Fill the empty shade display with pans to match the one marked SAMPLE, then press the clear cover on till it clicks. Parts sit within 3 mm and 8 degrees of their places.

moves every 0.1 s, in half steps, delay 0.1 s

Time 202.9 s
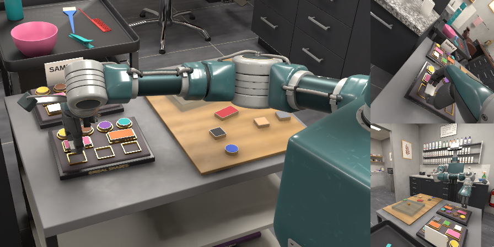C535 R451663468501600500465500594025t514526624i523567625m506567625r490542556l478542551e542621463

hold
hold
hold
Rt502514497i500494499r500501499
R500502498
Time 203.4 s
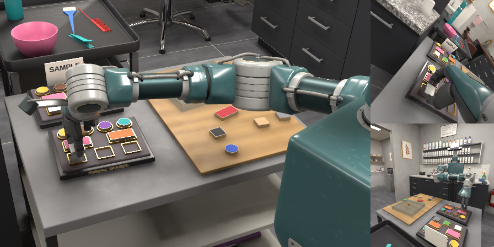C535 R451664468500600500465500594025t514526624i523567625m506567625r490542556l478542551e542622463

R498508500
R498514500
R498518500
R499518498
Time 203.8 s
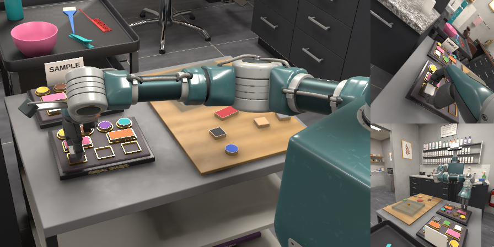C535 R451666468500600500465500594025t515527624i524567625m507567625r490543556l478542551e542622463

R500516498
R500510498
R500506498
hold
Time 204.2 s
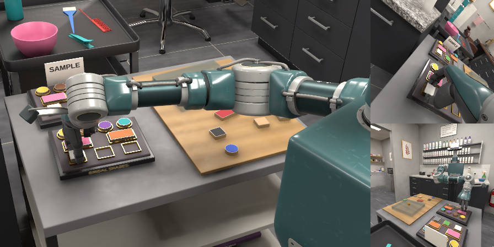C535 R451669468500600500465500594025t515527624i524567625m507567625r490543556l478542551e542624462

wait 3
Rt500507498i499497499m500497499
Rt500499500i500499500m500499500
Ri500501500m500501500
Rt500499500i500502500m500502500
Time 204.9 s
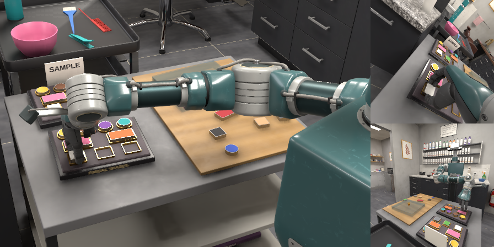C535 R451669468500600501465499594027t515525624i524567625m507567625r490543556l478542551e542624462

Rt500499500i500503500m500503500
R500496498t500498500i500503500m500504500
R502480499t500493500i500507500m500509500r500499504l500499503e497482505
R505464503t500494500m500510501r500499503e501476511
